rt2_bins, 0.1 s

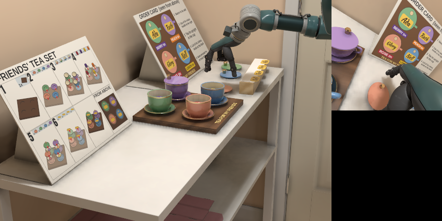R 418 -400 862, -1 -1 -100, 89 -45 -1, 96, tips 15 -10 123, 24 102 126, 7 103 125, -10 40 66, -21 39 60. Base. Camera 141 1422 1433, 24 -90 -36, -97 -25 -2

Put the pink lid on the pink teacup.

0 127 123 125 128 128 129 0 128 128 128 128 128 128 128 128 128 128 128 128 128 128 128 128 128 128
